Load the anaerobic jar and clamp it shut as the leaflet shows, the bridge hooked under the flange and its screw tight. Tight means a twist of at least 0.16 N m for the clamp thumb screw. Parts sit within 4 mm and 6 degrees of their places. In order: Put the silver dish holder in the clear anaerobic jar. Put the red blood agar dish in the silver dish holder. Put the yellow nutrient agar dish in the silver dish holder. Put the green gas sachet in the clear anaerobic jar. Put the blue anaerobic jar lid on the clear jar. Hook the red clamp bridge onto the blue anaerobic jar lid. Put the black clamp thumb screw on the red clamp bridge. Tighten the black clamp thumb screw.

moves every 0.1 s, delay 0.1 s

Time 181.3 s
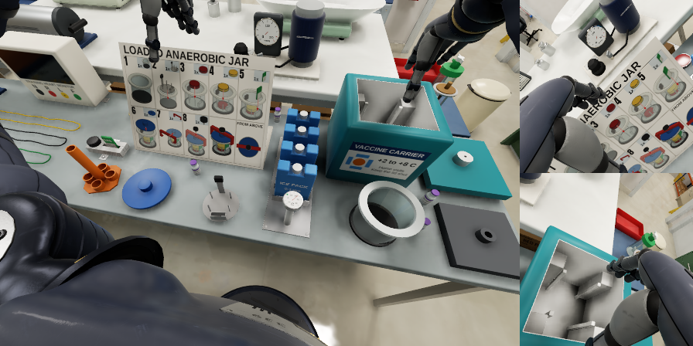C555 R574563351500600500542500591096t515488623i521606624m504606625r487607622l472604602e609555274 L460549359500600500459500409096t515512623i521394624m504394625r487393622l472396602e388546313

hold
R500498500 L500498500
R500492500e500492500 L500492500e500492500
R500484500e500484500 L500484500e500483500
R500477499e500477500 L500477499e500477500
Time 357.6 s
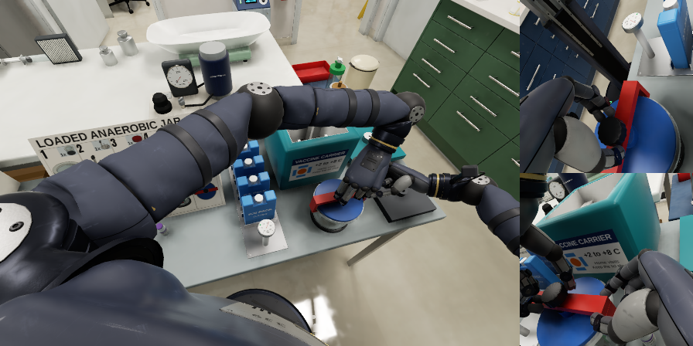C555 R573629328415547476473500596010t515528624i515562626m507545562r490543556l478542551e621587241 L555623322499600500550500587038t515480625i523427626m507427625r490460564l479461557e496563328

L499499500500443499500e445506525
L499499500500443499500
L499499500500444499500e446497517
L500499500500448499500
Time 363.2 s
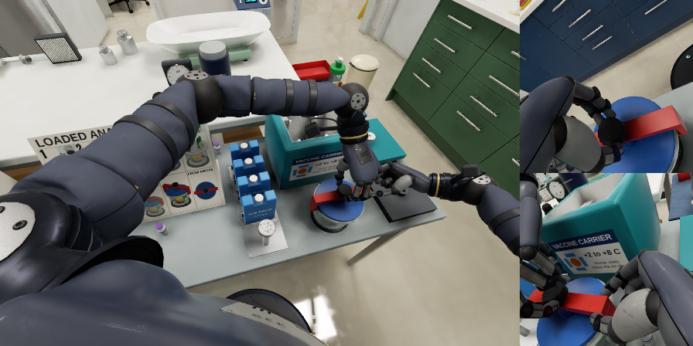C555 R573629328415547476473500596010t515528624i515562626m507545562r490543556l478542551e621587240 L555623323500600499458500591028t515476624i523432625m506433625r490457556l478458551e470566338

L500500500501557500500
L500500500501557501500e552490474
L500500500501557501500t498485496
L500500500501557500500
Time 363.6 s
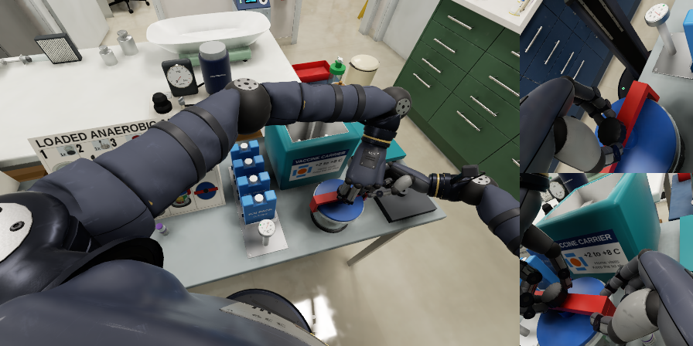C555 R573629328415547476473500596010t515528624i515562626m507545562r490543556l478542551e621587241 L555623322500600499548501588028t515476624i523432625m506433625r490457556l478458551e493564330

L500499501501550500500
L499499501502529501500e513491491
L499499501502510501500
hold
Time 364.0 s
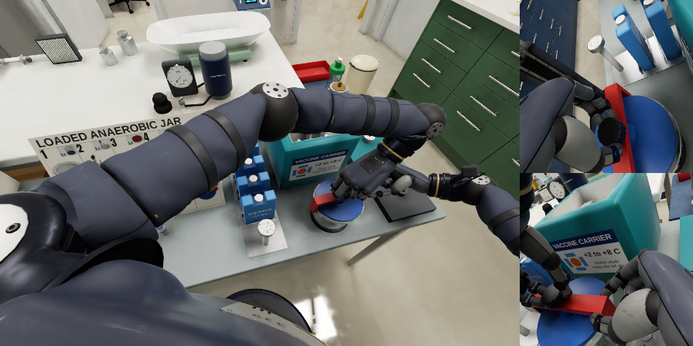C555 R573629328415547476472500596010t515528624i515562626m507545562r490543556l478542551e621587241 L554623323499600499587501549028t514476624i523433625m506433625r490457556l478458551e503561323

L500500501
hold
hold
R500500500500501500500 L500499501
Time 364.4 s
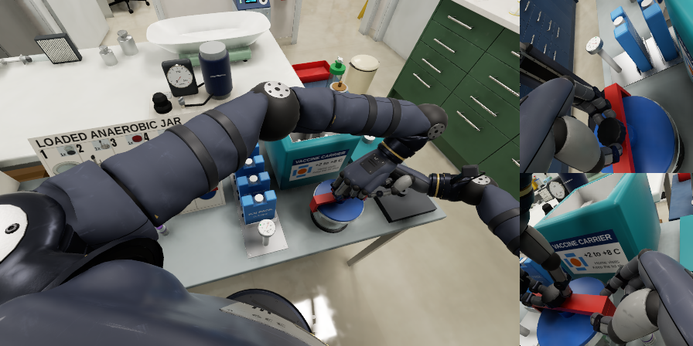C555 R573629328415547476473500596010t515528624i515562626m507545562r490543556l478542551e621587241 L555623323499600500588501548028t513476624i523433625m506433625r490457556l478458551e504560322

R500500500500502500500
hold
hold
R500500500 L500500500
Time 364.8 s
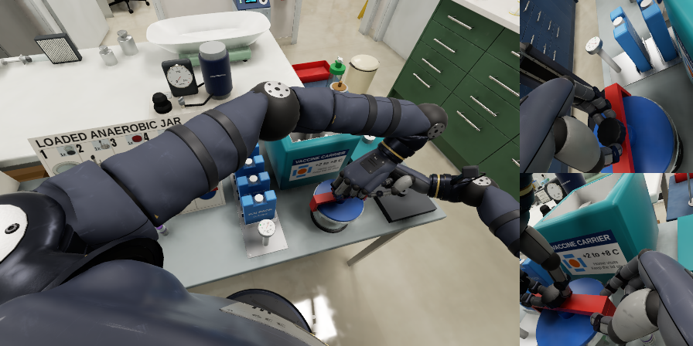C555 R574629328415547477474500597010t515528624i515562626m507545562r490543556l478542551e622587240 L555623323499600500588501548028t513476624i523433625m506433625r490457556l478458551e504560322

Lt501486497i500506499m501507498
Lt500494499i500503500m500503499
Lt500501500i500499500m499500500
Lt500502500i499498500m499498500
Lt500502500i500497500m500497500
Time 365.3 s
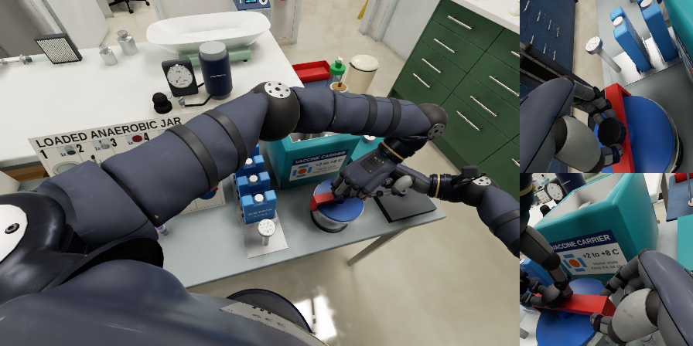C555 R574629328415547477474500597010t515528624i515562626m507545562r490543556l478542551e622588240 L555623323499600500588501548030t513477624i524432625m506432625r490457556l478458551e504560322

Lt500502500
hold
Li500498500m500498500r500501504l501502502
L500499500500499500500t501500500m500498500l500501502
L500500500500484500500i500498500r500502506l500501504
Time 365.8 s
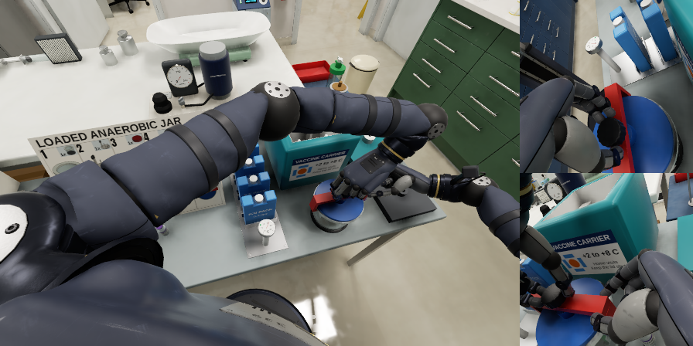C555 R574629328415547477474500597010t515528624i515562626m507545562r490543556l478542551e622588240 L555623323499600500588501548036t513480624i524429625m506429625r490458556l478458551e504560322

Rt501509498i501492498 L500500500500462500500t501500500m501499500r500501504l500501503
L499500501500448500500r500500504l501502504e471507520
L499500501500444500500r500500502l501501503
L499500501500443500500t501500500r500500502l501501503
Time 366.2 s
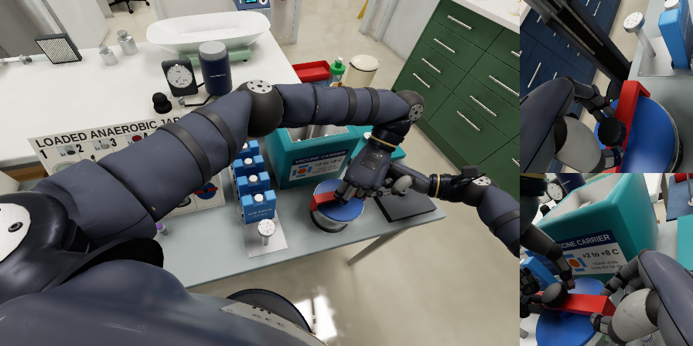C555 R574629328415547477474500597010t515528624i515563626m507545562r490543556l478542551e621587240 L555623323499600500548500588038t514479624i524427625m506427625r490459563l478461557e498562327

L499500500500443499500r500500502e446506526
L499499500500443499500r500500502l500500502
L499499500500444499500r500501501
L500499499500446499500
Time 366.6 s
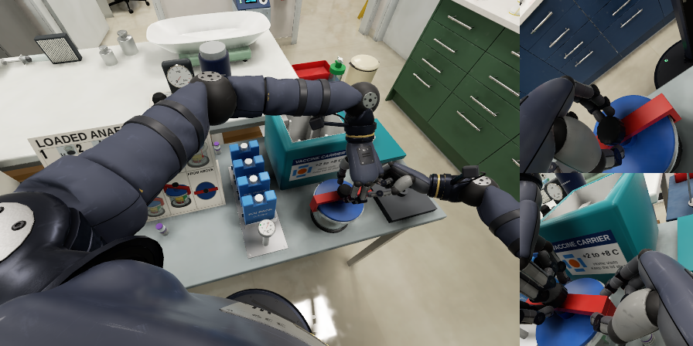C555 R574629328415547477474500597010t515528624i515563626m507545562r490543556l478542551e622587240 L555623323499600501477499597038t515480624i524427625m507427625r490459565l479461559e477565337

L500499499500448499500e458484511
L500499499500453499500
L500499499500460499500
L500500499500465499500e490475503
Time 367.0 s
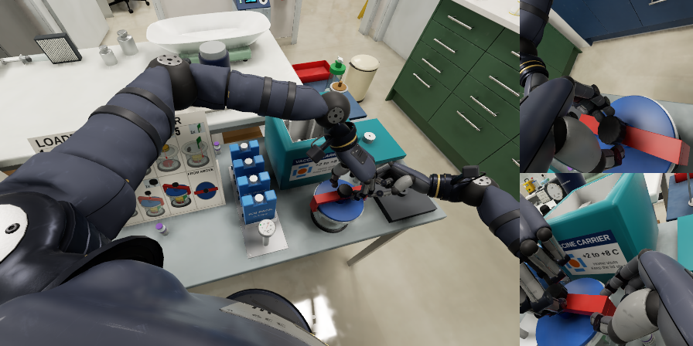C555 R574629328415547477474500597010t515528624i515563626m507545562r490543556l478542551e622587240 L555623323499600500413499549038t515480624i524427625m507427625r490460566l479461560e459560341

L499500500500467499500e492483502
Re500498501 L499500499500467500500e494499500
L499500499500465500500
L501499500501464500500
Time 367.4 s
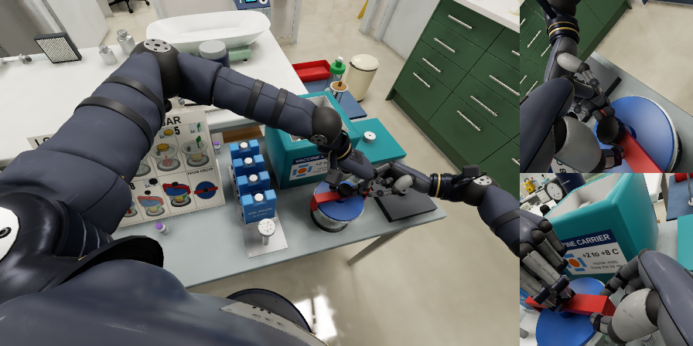C555 R574629328415547477474500597010t515528624i515563626m507545562r490543556l478542551e622587240 L554623323499600500400499508038t515480624i524427625m507427625r490460566l479461560e455554342

L501501500501459500500
L501499500501453500500
L501499500500448499500e529518494
L501500500501445500500
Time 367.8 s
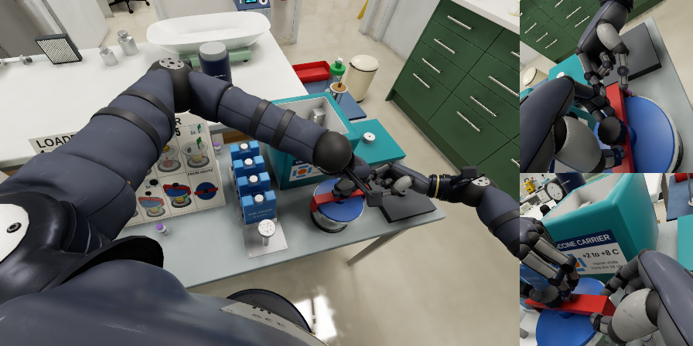C555 R574630328415547477474500597010t515528624i515563626m507545562r490543556l478542551e622587240 L555623323499600500418499442038t515480624i524427625m507427625r490460566l479461560e459561341

L500500500501444501500e548516486
L500500500501443501500
L500500499500443501500e549505481
L500501498500444501500e549489481
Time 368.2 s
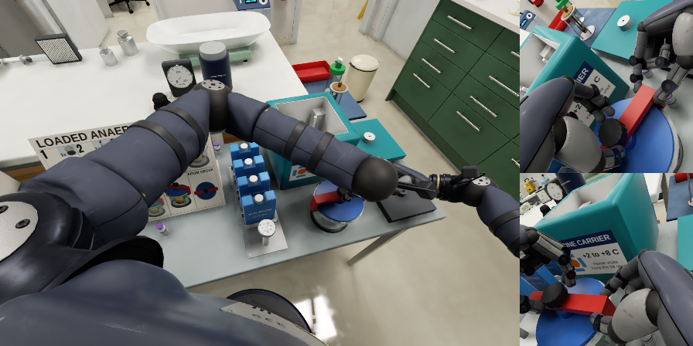C555 R574629328415547477474500597010t515528624i515563626m507545562r490543556l478542551e622587240 L555623323501600499487500401038t515480624i524427625m507427625r490460566l479461560e477568336

L499499500501458502500e534488486
L499499500500480502500
hold
Lm500501500
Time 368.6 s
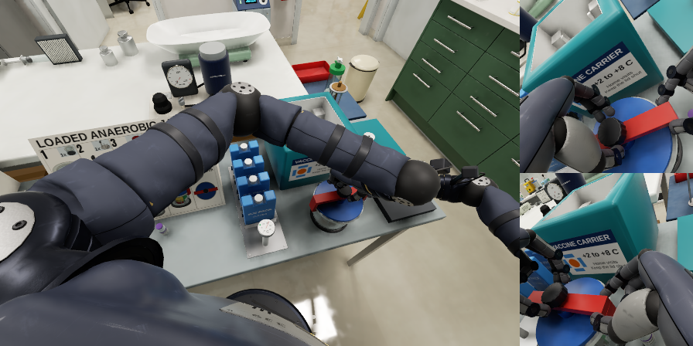C555 R573629328415547477474500597010t515528624i515563626m507545562r490543556l478542551e621587240 L555623323500600500535500406038t515480624i524427625m507427625r490460566l479461560e490566331

Lt500496500i500504500m500505500
L500500499
Lt500496500i500504500m500505500
Lt500502500i500504500m500505500
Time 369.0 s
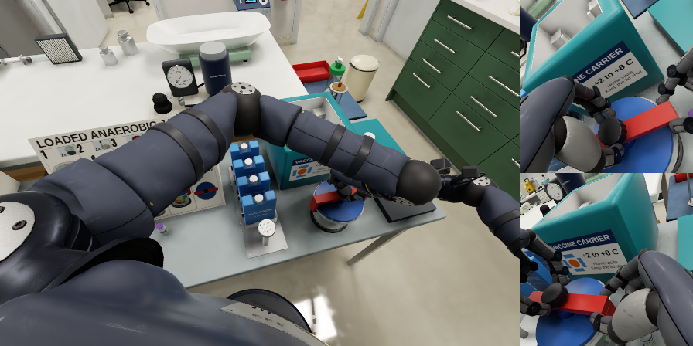C555 R574629328415547477474500597010t515528624i515563626m507545562r490543556l478542551e622587240 L555623323500600500535500406032t515477624i524430625m507431625r490460566l479461560e491566330

Lt500501500i500499500m500501500
Lt500493499i500502500m500502499r500500499l500500499
Lt501485497i499505499m499504498r500500497l501500497
Lt501489498i499504499m499504498
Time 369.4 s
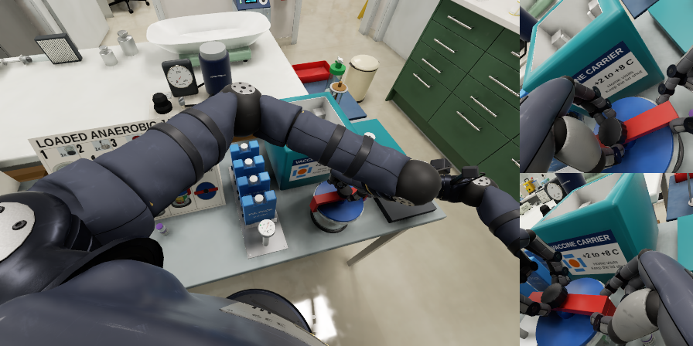C555 R574629328415547477474500597010t515528624i515563626m507545562r490543556l478542551e622587240 L555623323499600500534500406030t515477624i524431625m507432625r490460565l479461559e491566330

L500500500500514500500t501490498i499504499m500505498r500500497l501499497e496481506
L500500501500536500500t501489498i499505499r500500497l501500497e481470515
L499500501500551500500t500489498r500500497l500500498
L499500500499556500500t500488497i500507498m500506498r500500497l500500498
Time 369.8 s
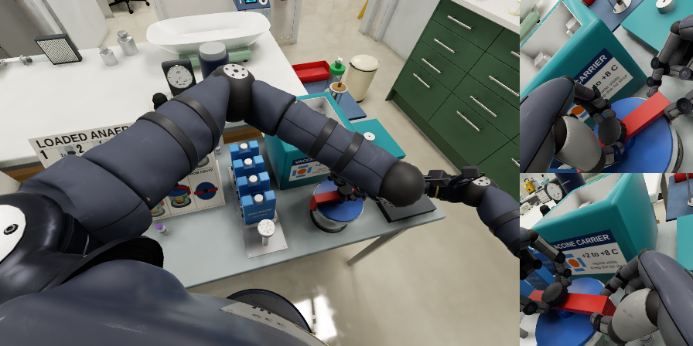C555 R574630328415547477474500597010t515528624i515563626m507545562r490543556l478542551e621587240 L555624323499600500501500400029t516476624i523431625m506432625r491460561l479461555e487560333

L499500500499556499500t499487497m500507498r500500497l500500498
L500500500499556499500t499485497i499508498m500508498l500499498
L500500499500555500500t499483496r499499498l500499498e459487510
L500500499500553500500
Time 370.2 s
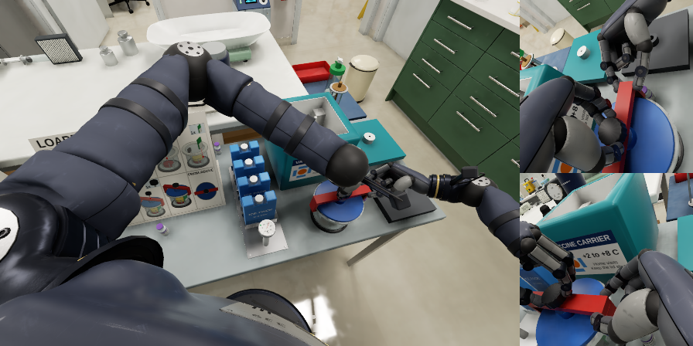C555 R574629328415547477474500597010t515528624i515563626m507545562r490543556l478542551e622587240 L555624323499600500434499424028t516476624i524432625m506433625r491460558l479460553e469554340

L500500500499547499500i499508498m500508497r500499499l500499499e477481503
L500500501499537499500
L500500501499530499500t500484496r500498499l500499499
L500500500499527500500
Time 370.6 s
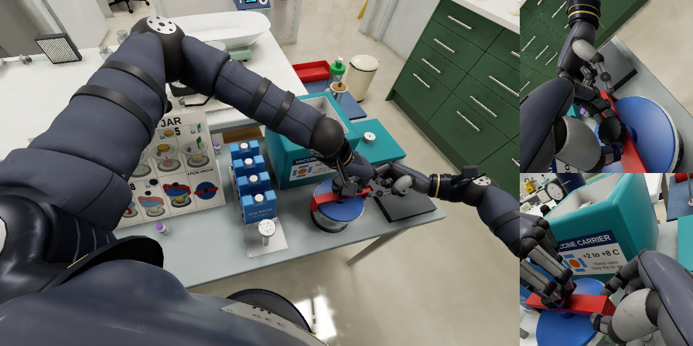C555 R574629328415547477474500597010t515528624i515563626m507545562r490543556l478542551e622587240 L555623323499600501401499488028t515475624i523432625m506432625r490459557l478459551e460545342

L500500500499526500500
L500500501500526500500
L500500501500527499500e495531503
L500500500500527499500e495545501
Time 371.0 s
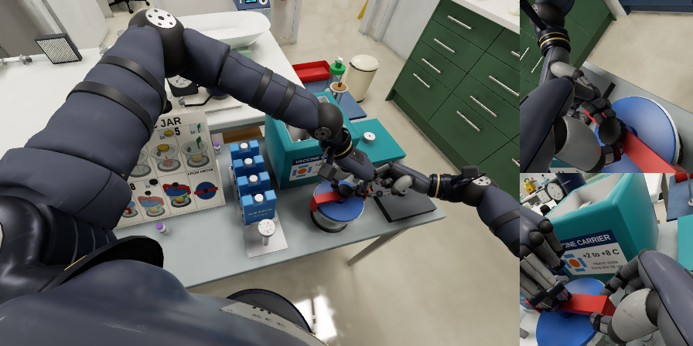C555 R574629328415547477474500597010t515528624i515563626m507545562r490543556l478542551e622587240 L555623323499600501404499526028t516475624i523432625m506433625r490458556l478458551e460543342

L500500500499529500500e500545498
L499500500500537500500e513541495
L500500499500546500500
L500500499500553500500
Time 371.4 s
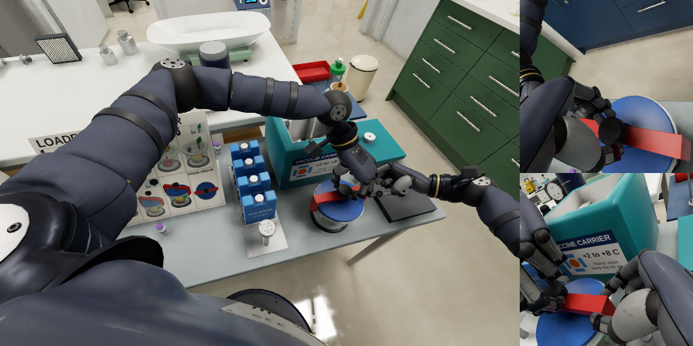C555 R574629328415547477474500597010t515528624i515563626m507545562r490543556l478542551e622587240 L555623323499600500422499562028t516475624i523432625m506433625r490458556l478458551e461561341

L501500500500556500500
L500500500500557500500e555498482
L500500499500557500500
L500500500501557501500
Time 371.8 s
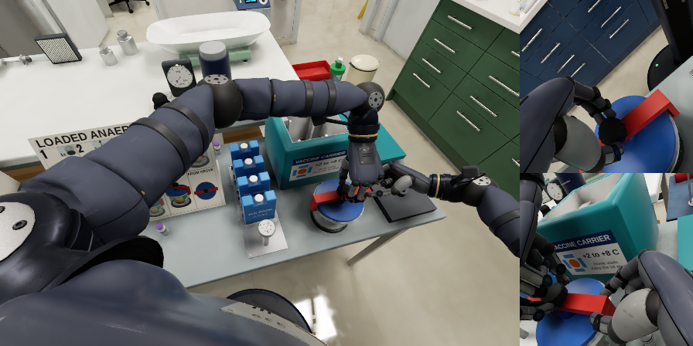C555 R574629328415547477474500597010t515528624i515563626m507545562r490543556l478542551e622587240 L555623323500600499500501600028t516475624i523432625m506433625r490458556l478458551e480566335

L500500500501556501500t499484496e548489474
L500500500501556501500
L499500501501555500500
L499500501501539500500
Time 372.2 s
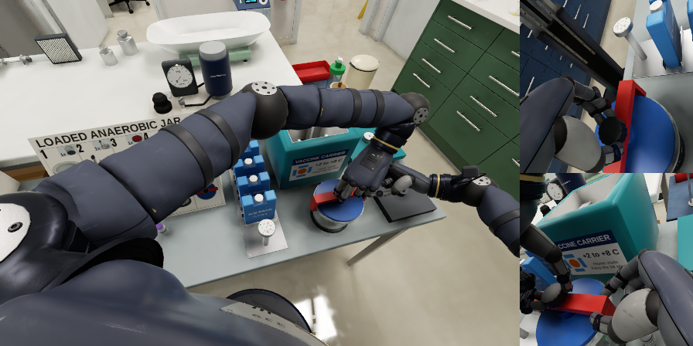C555 R574629328415547477474500597010t515528624i515563626m507545562r490543556l478542551e622587240 L555623323500600499573501568028t516475624i523432625m506433625r490458556l478458551e499562325

L500500501502517501500
hold
hold
hold
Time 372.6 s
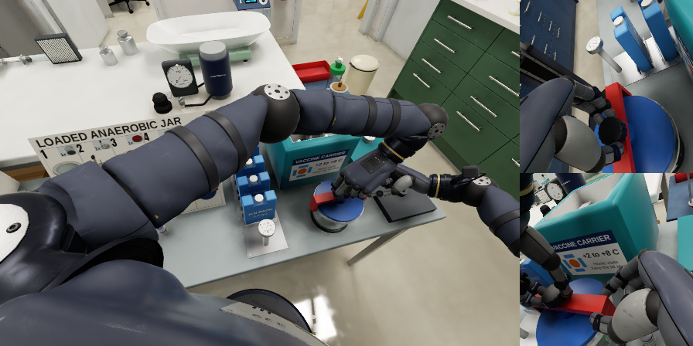C555 R574629328415547477474500597010t516528624i515563626m507545562r490543556l478542551e622587240 L555623323499600499588501548028t516475624i523432625m506433625r490458556l478458551e504561322

hold
hold
L500500502
Lt498484495
hold
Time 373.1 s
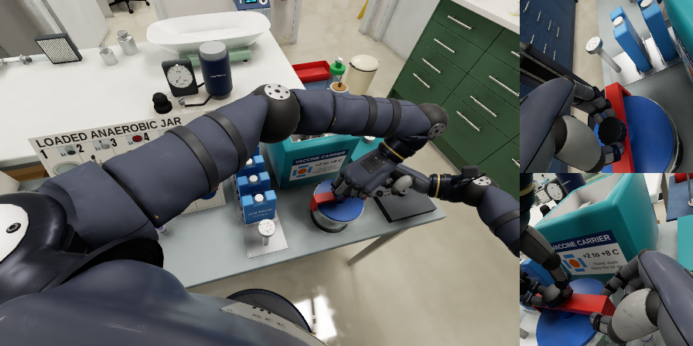C555 R574629328415547477474500597010t516528624i515563626m507545562r490543556l478542551e622587240 L555623323499600500588501548028t515475624i523432625m506433625r490458556l478458551e504561322

hold
Lt499490498i500505499m500505498
Lt500498500i500501500m500501500
Lt501501500i500499500m500499500
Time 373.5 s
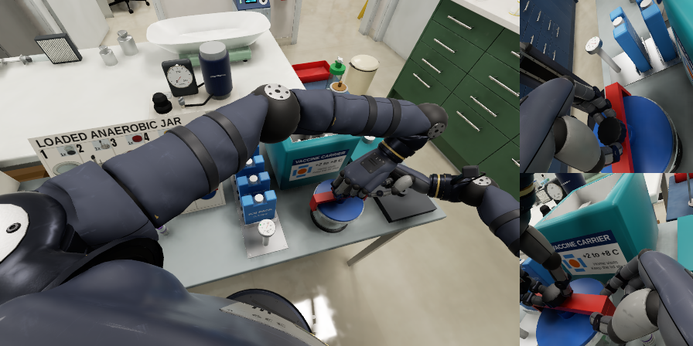C555 R574629328415547477474500597010t516528624i515563626m507545562r490543556l478542551e622587240 L555623323499600500588501548029t514476624i524432625m506432625r490458556l478458551e504561322

Lt501502500i500497500m500498500
L500500500t500503500i500496500m500497500
hold
Li500499500m500498500
Lm500498500r500500503l500501504
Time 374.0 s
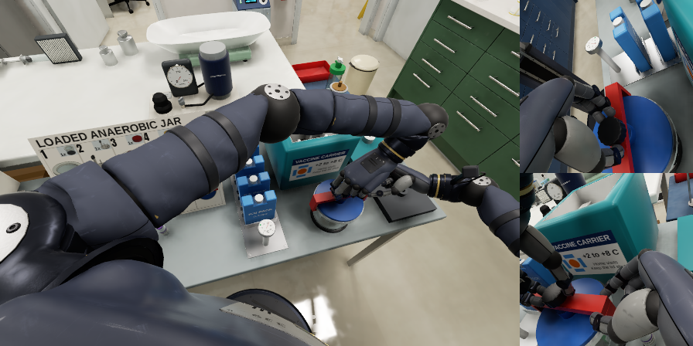C555 R574629328415547477474500597010t516528624i515563626m507545562r490543556l478542551e622587240 L555623323499600500588501548037t514479624i524427625m506429625r490458556l478458551e504561322

Rt499509497 L500500500500491500500r500501504l500501503
L500500500500470499500i500499500r500500505l501502506e488501510
L500500500500452499500r500501504l500501503
L499500501500444500500r500500503l500500503
